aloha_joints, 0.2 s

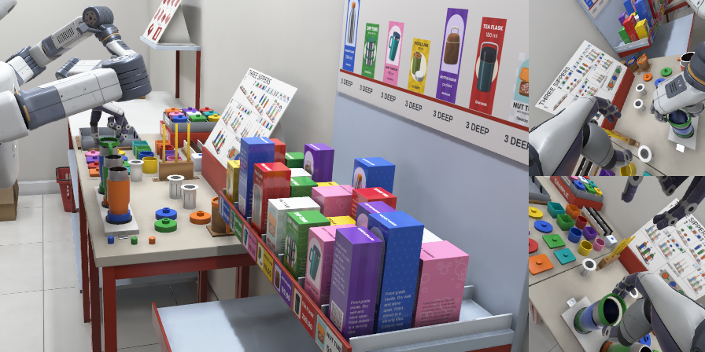R joints 106 -11 -91 104 67 -85 96, 371 210 1026, 0 0 -100, 93 37 0, 54, tips 15 12 124, 24 80 125, 6 81 125, -10 43 56, -22 42 51. L joints 102 80 -67 116 108 -83 1, 433 309 1163, 0 0 -100, -76 65 0, 58, tips 15 -10 125, 24 -83 125, 6 -83 126, -10 -40 66, -21 -39 60. Torso joints 669. Base. Camera 228 -1577 1471, 32 90 -29, 95 -32 5
[1.779, 1.389, -1.169, 2.018, 1.888, -1.448, 0.020, 0.60, 0.015, -0.010, 0.125, 0.024, -0.083, 0.125, 0.006, -0.083, 0.126, -0.010, -0.040, 0.066, -0.021, -0.039, 0.060, 1.843, -0.191, -1.590, 1.808, 1.167, -1.489, 1.671, 0.56, 0.015, 0.012, 0.124, 0.024, 0.080, 0.125, 0.006, 0.081, 0.125, -0.010, 0.043, 0.056, -0.022, 0.042, 0.051, 0.669, 0.000, 0.000, 0.000]

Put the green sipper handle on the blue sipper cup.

[1.778, 1.389, -1.169, 2.017, 1.887, -1.448, 0.019, 0.60, 0.015, -0.010, 0.125, 0.024, -0.083, 0.125, 0.006, -0.083, 0.125, -0.010, -0.040, 0.065, -0.021, -0.039, 0.059, 1.823, -0.190, -1.580, 1.764, 1.212, -1.480, 1.621, 0.40, 0.016, 0.033, 0.121, 0.023, 0.070, 0.124, 0.006, 0.070, 0.123, -0.011, 0.042, 0.057, -0.021, 0.041, 0.051, 0.669, 0.000, 0.000, 0.000]
